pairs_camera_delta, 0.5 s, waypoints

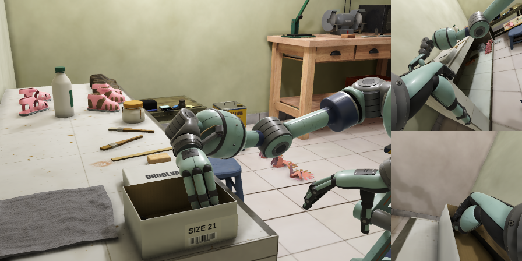R 33 154 763, 28 95 -15, -2 -15 -99, 3, tips 15 39 124, 21 58 125, 4 56 125, -12 55 122. L 297 175 822, -22 88 42, 82 40 -41, 96, tips 15 12 123, 21 -106 124, 4 -106 125, -13 -107 122. Camera 1070, 0 -95 -30

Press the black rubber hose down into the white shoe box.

R: position x=+34 y=+4 z=+18 rotation rx=-0.1 ry=-2.4 rz=-0.1 grip=+1 thumb thumb_x=+0 thumb_y=-2 thumb_z=+0 index index_x=+0 index_y=-1 index_z=+0 middle middle_x=+0 middle_y=+0 middle_z=+1 ring ring_x=+0 ring_y=+2 ring_z=+0 | L: position x=+0 y=-1 z=+0
